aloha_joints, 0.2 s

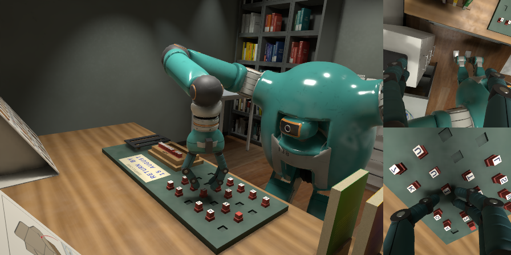R joints 127 56 -95 93 -72 79 103, 529 -108 59, -6 1 -100, -74 67 5, 24, tips 0 -21 146, 12 20 146, -12 20 147. L joints 150 96 -72 118 -46 115 -25, 329 277 322, 0 -1 -100, -1 -100 1, 126, tips 0 75 145, 12 -74 147, -12 -74 147. Torso joints 365. Base. Camera 1002 219 376, -75 -60 -29, -63 77 4
[2.619, 1.684, -1.257, 2.058, -0.807, 2.008, -0.444, 1.00, 0.000, 0.075, 0.145, 0.012, -0.074, 0.147, -0.012, -0.074, 0.147, 2.222, 0.970, -1.656, 1.630, -1.250, 1.376, 1.805, 0.19, 0.000, -0.021, 0.146, 0.012, 0.020, 0.146, -0.012, 0.020, 0.147, 0.365, 0.000, 0.000, 0.000]

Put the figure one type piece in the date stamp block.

[2.619, 1.684, -1.257, 2.057, -0.807, 2.008, -0.444, 1.00, 0.000, 0.075, 0.145, 0.012, -0.074, 0.147, -0.012, -0.074, 0.147, 2.205, 0.965, -1.661, 1.631, -1.264, 1.359, 1.808, 0.12, 0.000, -0.016, 0.146, 0.012, 0.016, 0.146, -0.012, 0.015, 0.147, 0.365, 0.000, 0.000, 0.000]
